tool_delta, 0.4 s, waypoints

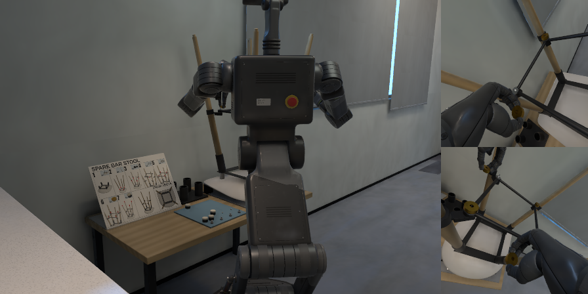R 316 233 1980, 4 100 0, -50 2 87, 21, tips 15 28 124, 24 64 125, 6 65 125, -10 43 55, -22 42 51. L 12 204 2041, -3 100 1, 23 2 -97, 21, tips 15 -28 124, 24 -64 125, 6 -63 125, -11 -43 56, -22 -42 51. Base. Camera 1266, 0 21 98, 100 0 0

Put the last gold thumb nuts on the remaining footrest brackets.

R439564452500499500485t501516496i499493498m500490496r500500500l501499501 L504447473500498470485t503482495i498509497m499507497r500500500l501501501 B500500500
